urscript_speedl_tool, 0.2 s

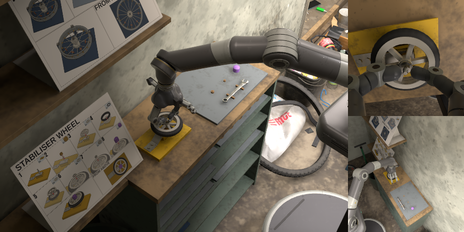R -28 1337 1243, 0 100 0, 77 0 64, 13, tips 0 -19 158, 30 110 168, 0 17 161, -30 108 170. Camera 1424, 0 73 69, 100 0 0

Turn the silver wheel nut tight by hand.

speedl(in_tool([0.003, 0.000, 0.000, 0.00, 0.01, -2.07]), a=5)
rq_move(233)
set_thumb([0.000, 0.000, 0.000])
set_index([0.000, 0.032, -0.022])
set_middle([0.000, 0.000, 0.000])
set_ring([0.000, 0.045, -0.034])
